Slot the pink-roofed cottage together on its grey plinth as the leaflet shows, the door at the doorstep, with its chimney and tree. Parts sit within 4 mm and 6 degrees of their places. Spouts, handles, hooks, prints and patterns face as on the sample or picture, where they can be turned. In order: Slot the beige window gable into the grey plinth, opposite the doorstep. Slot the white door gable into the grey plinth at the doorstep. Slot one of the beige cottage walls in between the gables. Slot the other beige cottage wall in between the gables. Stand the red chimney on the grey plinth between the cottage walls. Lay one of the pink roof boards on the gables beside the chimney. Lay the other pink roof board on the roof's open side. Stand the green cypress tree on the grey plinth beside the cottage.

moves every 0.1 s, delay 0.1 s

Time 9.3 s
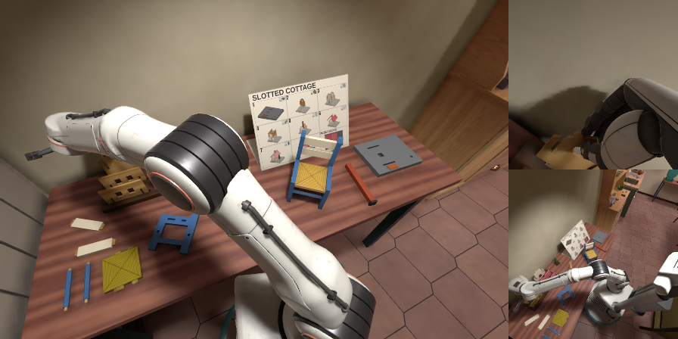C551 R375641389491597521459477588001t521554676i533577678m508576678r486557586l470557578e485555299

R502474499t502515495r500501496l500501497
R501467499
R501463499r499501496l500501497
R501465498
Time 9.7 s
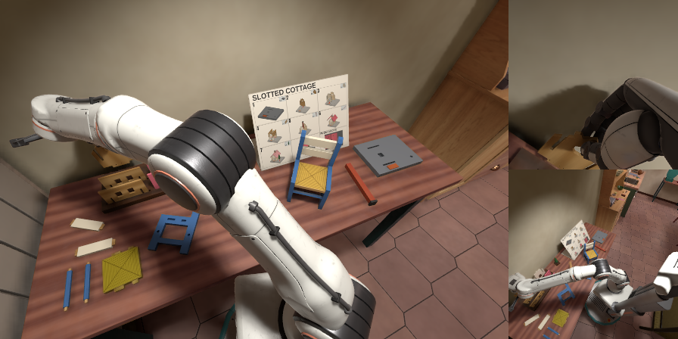C551 R375628389491597521459477588001t521554676i533576678m508576678r486558582l470558574e488552297

R501472499
R501479499r500502498l500501499
R501489499
hold
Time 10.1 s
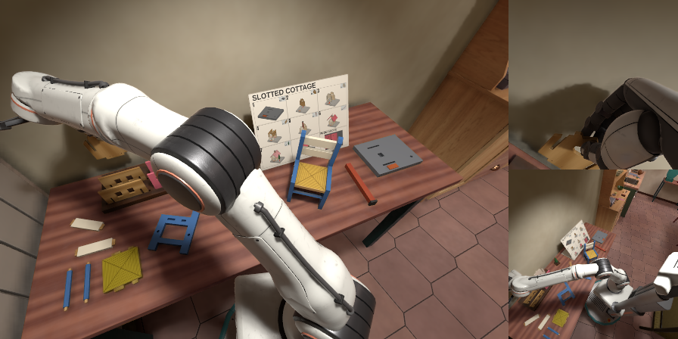C551 R375619388491597521459477588001t521554676i533576678m508576678r486560580l469560572e489551297

hold
hold
hold
hold
R512496500
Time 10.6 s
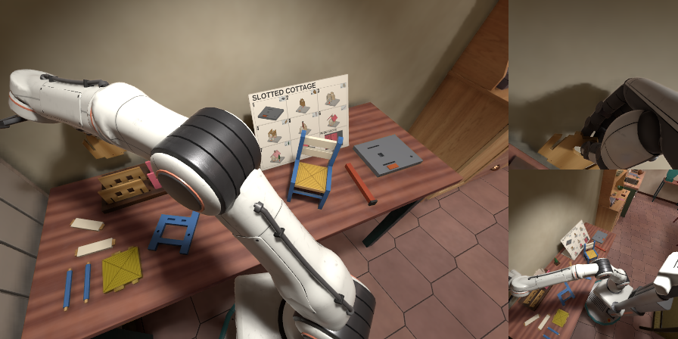C551 R375619388491597521459477588001t521554676i533576678m508576678r486560579l469560572e489551297

R523493501499499499500
R535488502498499498500
R543487503497499497500
R549486503496499496500
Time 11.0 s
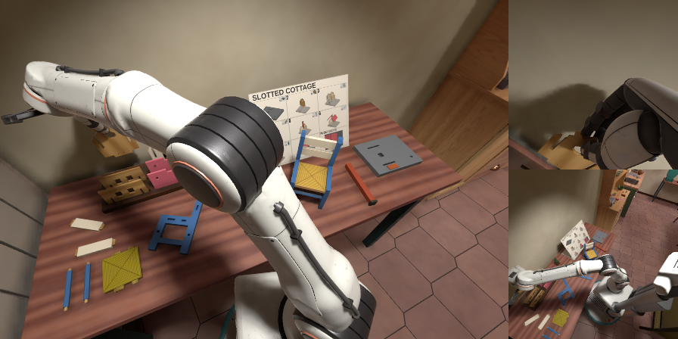C551 R388616389493598519457480588001t521554676i533576678m508576678r486560579l469560572e498545294

R552486503496498496500
R553485503496498497500
R553485503496498497500
R553485504496498497500
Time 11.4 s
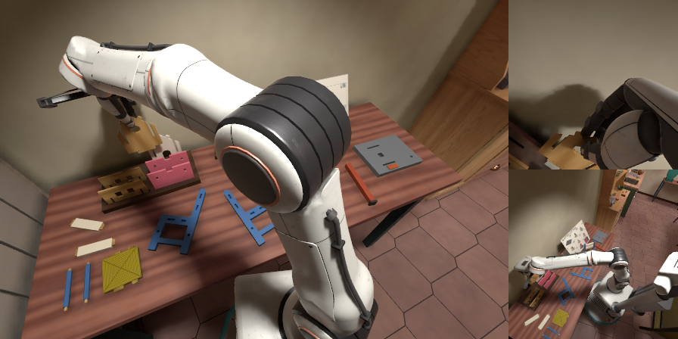C551 R410610391497599514454486588001t521554676i533576678m508576678r486560579l469560572e512538290

R553486504497498497500
R553487504497498498500
R553487504497498499500
R553487505497498499500
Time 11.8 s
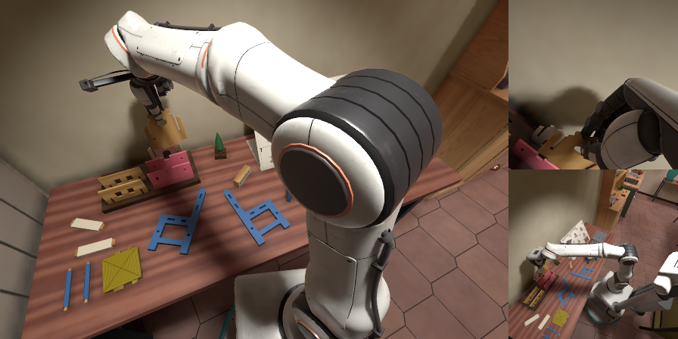C551 R436604393498600509451491586001t521554676i533576678m508576678r486560579l469560572e524533284

R554487505498498499500
R553488505499498500500
R553489505499498500500
R554489506500498500500
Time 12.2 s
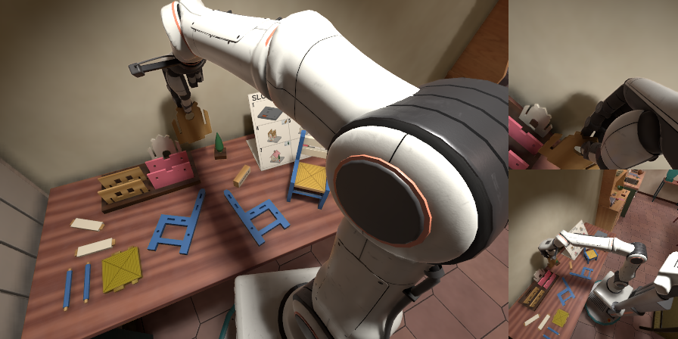C551 R458600396497600508448492585001t521554676i533576678m508576678r486560579l469560572e532531277

R554490506501498501500
R554490506501498502500
R554491506501498502500
R554493507502498501500
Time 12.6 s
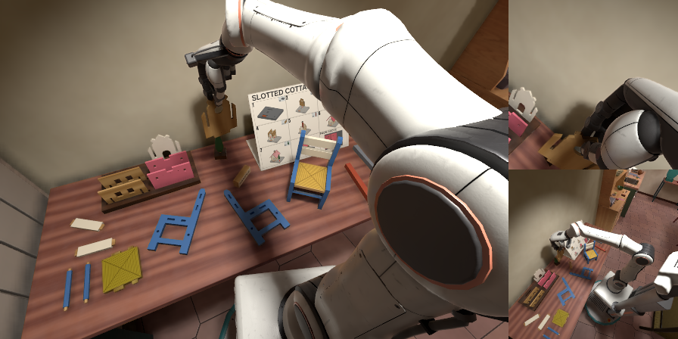C551 R478596399493599510446488583001t521554676i533576678m508576678r486560579l469560572e537531269

R553495507503499501500
R553495507504499501500
R555497507504499501500
R554498507504499501500
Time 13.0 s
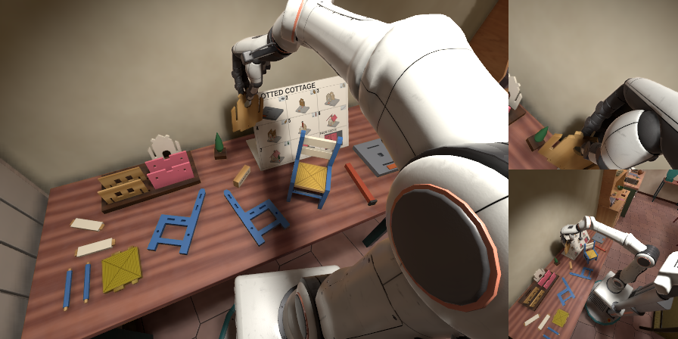C551 R501594403490598516444482581001t521554676i533576678m508576678r486560579l469560572e537531266

R553500507505500501500
R553502507505501501500
R554504507505502501500
R554507507505502500500
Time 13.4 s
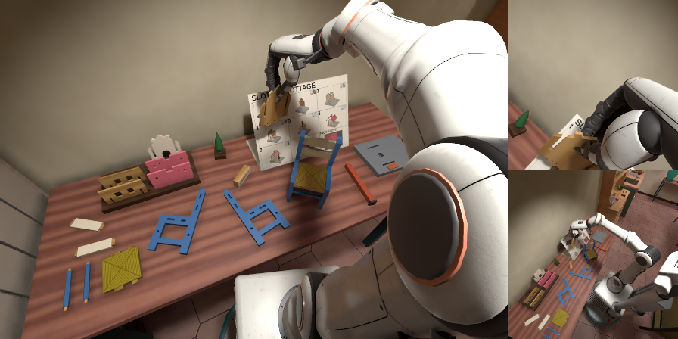C551 R524595407487596523446474580001t521554676i533576678m508576678r486560579l469560572e537531267

R552508506505502500500
R552510506505503500500
R551511506505503499500
R551512505505504499500
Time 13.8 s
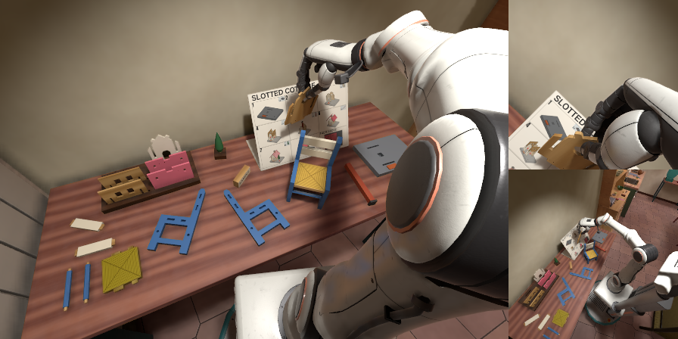C551 R547599410487594531449467579001t521554676i533576678m508576678r486560579l469560572e539531272

R551513504505504499500
R551515503505504499500
R550515503505505499500
R550516502504505499500
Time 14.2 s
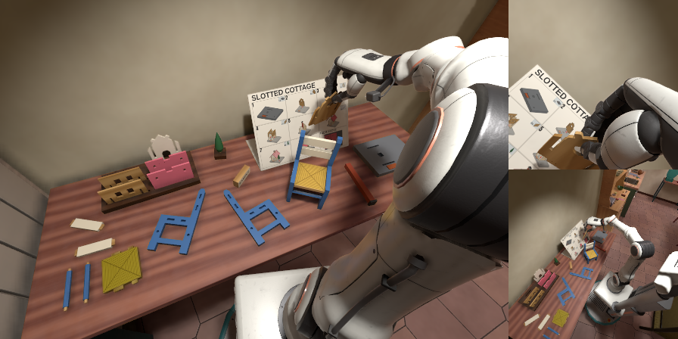C551 R569605412490591539454461579001t521554676i533576678m508576678r486560579l469560572e543532278

R550517501504505499500
R550517500504505499500
R549517500503505499500
R549517499503505499500t501515495r499501500
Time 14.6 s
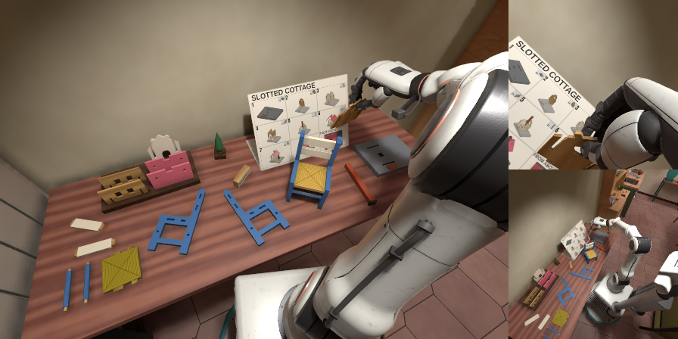C551 R594613414493589545460456580001t521554676i533576678m508576678r486560579l469560572e552534285

R549517499503505499500
R549517498503505499500
R549517498503505499500
R549517497503505499500
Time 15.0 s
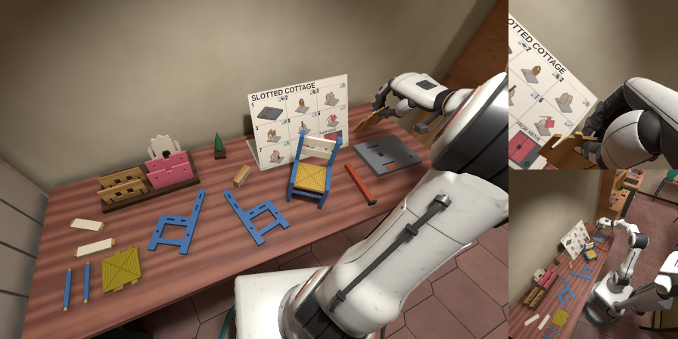C551 R615621413497587549465453581001t521554676i533576678m508577678r485561580l469560572e563538292

R547518497502505499500
R534525498502504500500
R518531499
R507529499
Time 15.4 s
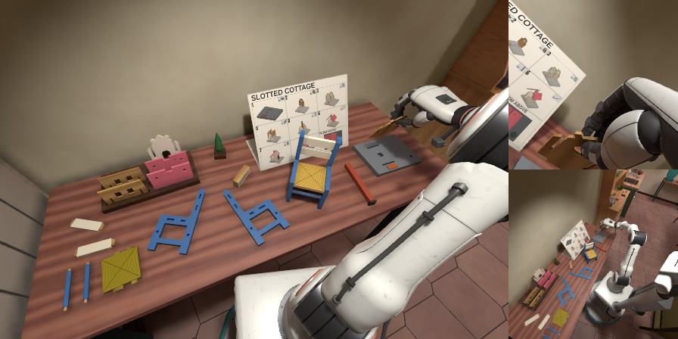C551 R628631413498586551469451581001t521554676i533576678m508577678r485561580l469560572e573544297

R501520499
R498510499
R498503499
hold
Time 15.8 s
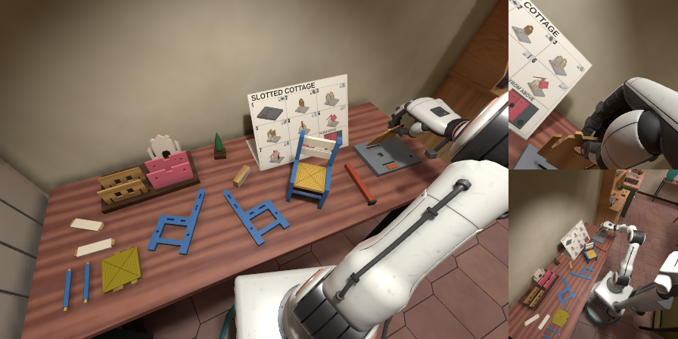C551 R629637413499586551468451581001t521554676i533576678m508577678r485561580l469560572e575546298

hold
hold
hold
R497499499
hold
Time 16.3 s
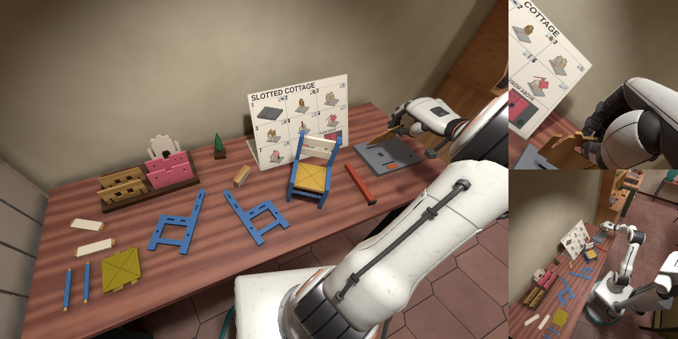C551 R629637413499586551468451581001t521554676i533576678m508577678r485561580l469560572e575545298

hold
hold
R499499500
R499501501
R499503502
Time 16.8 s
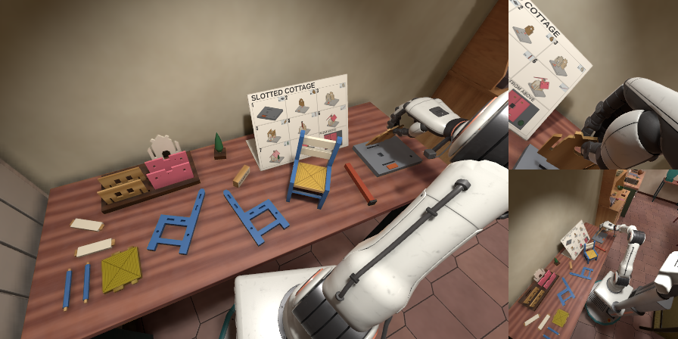C551 R628637413499586551468451581001t521554676i533576678m508577678r485561580l469560572e575545298

R500504502
R500503502
R500503503
R499504503
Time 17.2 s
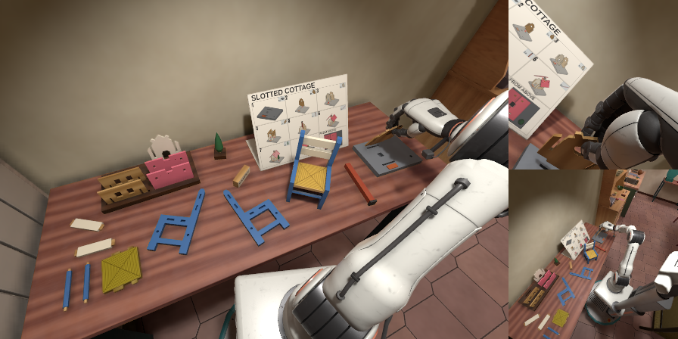C551 R628639415499586551468451581001t521554676i533576678m508577678r485561580l469560572e576547300

R499504502501500499500
R500504502
R500504501
R499504501
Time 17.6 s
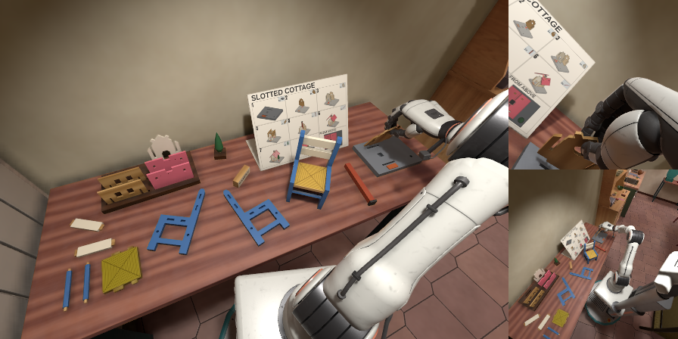C551 R629641416499585552468451581001t521554676i533576678m508577678r485561580l469560572e577548301

R499504500
R499505499
R499504498
R499503496
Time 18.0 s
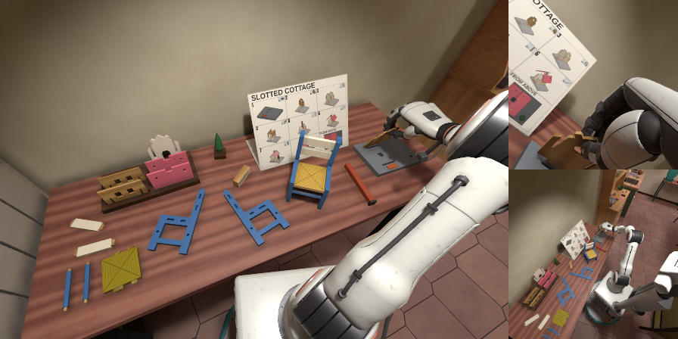C551 R629644416499585552468451581001t521554676i533576678m508577678r485561580l469560572e578548302

R499501494
R499501494499500500500
R498501496498500500500
R496500499497500499500
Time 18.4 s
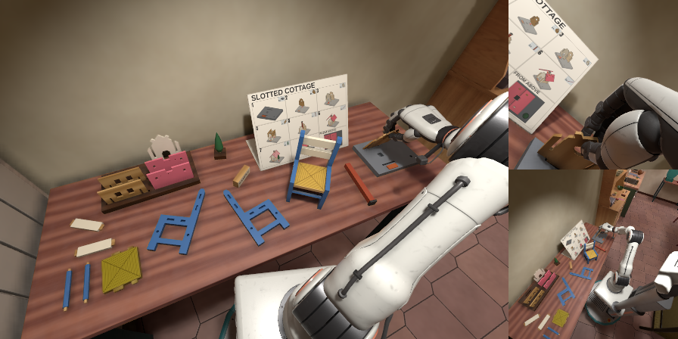C551 R629645414499586551468451581001t521554676i533576678m508577678r485561580l469560572e577548301

R495498503496500498500
R495498505495500498500
R495498505495500498500
R496498505496500498500
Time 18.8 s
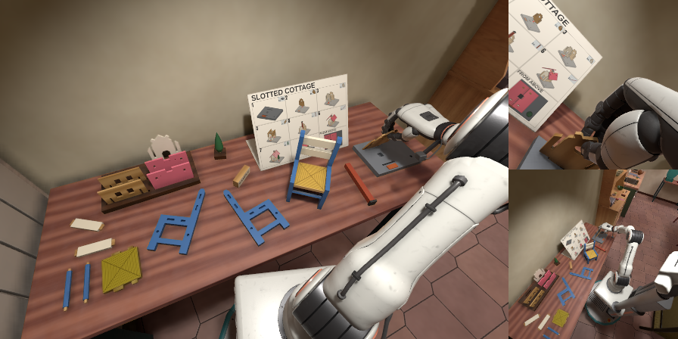C551 R627645416502589545467458585001t521554676i533576678m508576678r485561580l469560572e575547302

R496499505496500499500
R497499506496500499500
R497499506496500499500
R498499506495500499500
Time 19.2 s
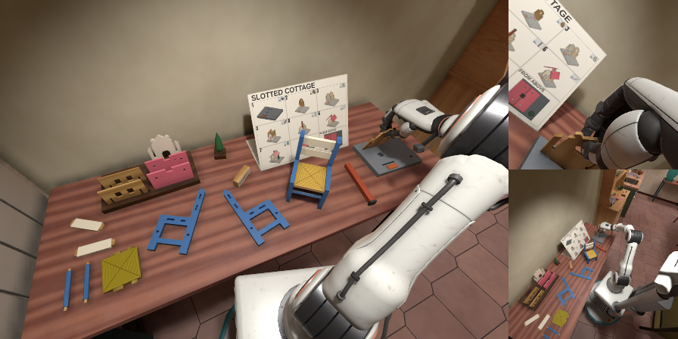C551 R626644418503592540466464587001t521554676i533576678m508576678r485561580l469560572e574547303

R498500506495500499500
R498500507496499500500
R498500506496499501500
R500500506496500501500
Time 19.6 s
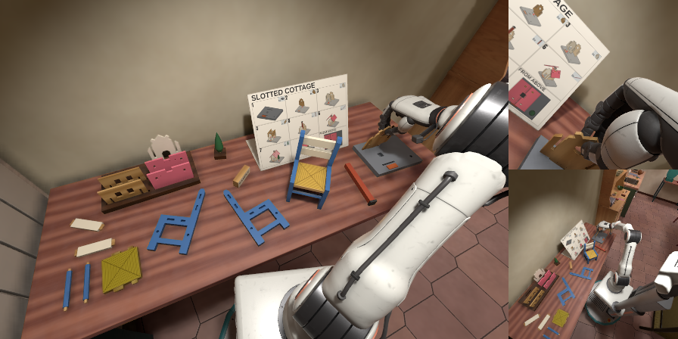C551 R626644420503594533466470589001t521554676i533576678m508576678r485561580l469560572e574548305

R501500506496500501500
R500500506496500501500
R500500506496500501500
R500500506496500500500
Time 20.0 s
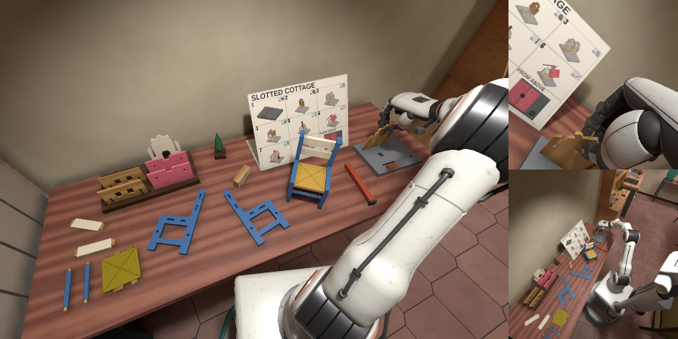C551 R626644423502596527466475591001t521554676i533576678m508577678r485561580l469560572e575550308

R501500506497499501500
R501500505497500501500
R502500505496500501500
R501499505497500501500
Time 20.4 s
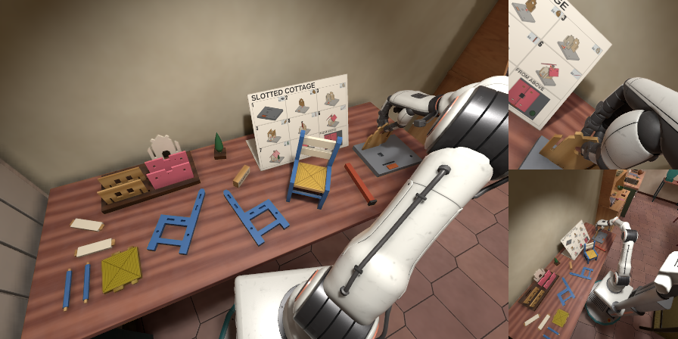C551 R627644425500598522466480592001t521554676i533576678m508577678r485561580l469560572e577553311

R501499505497500501500
R502499505497500501500
R502500505497500501500
R502501505498500501500
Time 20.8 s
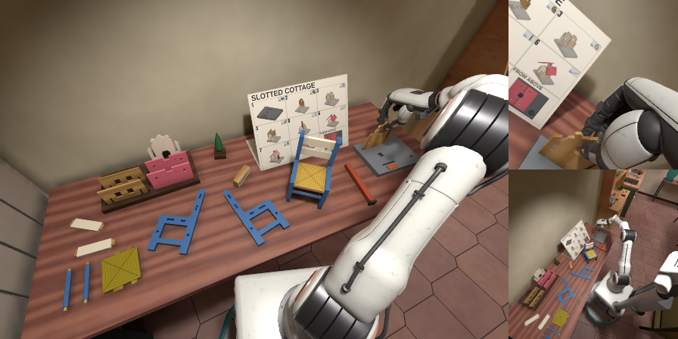C551 R628645427498599516466484593001t521554676i533576678m508577678r485561580l469560572e579557314

R502500504498500501500
R502501502498500501500
R501501501
hold
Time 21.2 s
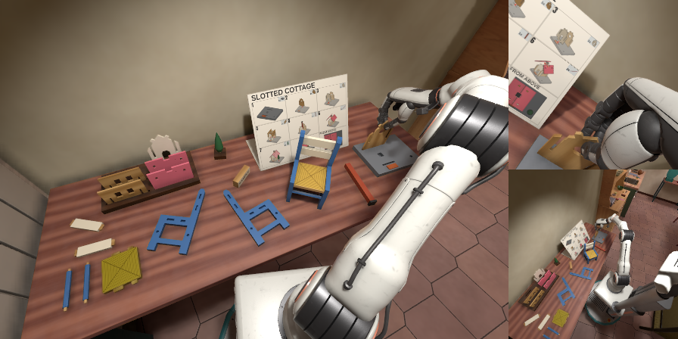C551 R629646429497599513466486593001t521554676i533576678m508577678r485561580l469560572e580560317

R499501499
hold
hold
R499499499
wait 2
Rt502515495m500492496
hold
R499499499
hold
